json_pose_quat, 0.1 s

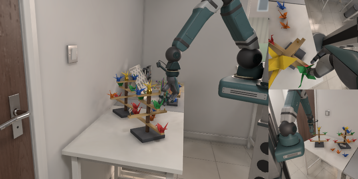R 346 344 213, 28 52 -81, -39 -71 -59, 10, tips 15 28 125, 15 62 125, 6 44 72. Base. Camera -158 1197 506, 61 -76 -23, -77 -64 3
{"arm": {"position": [0.346, 0.344, 0.213], "rotation": [0.300, -0.920, 0.239, -0.076], "gripper": 0.010, "thumb": [0.015, 0.028, 0.125], "index": [0.015, 0.062, 0.125], "middle": [0.006, 0.044, 0.072]}, "base": [0.000, 0.000, 0.000]}

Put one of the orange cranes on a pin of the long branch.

{"arm": {"gripper": 0.006, "thumb": [0.015, 0.031, 0.124], "index": [0.015, 0.062, 0.126], "middle": [0.006, 0.044, 0.074]}}
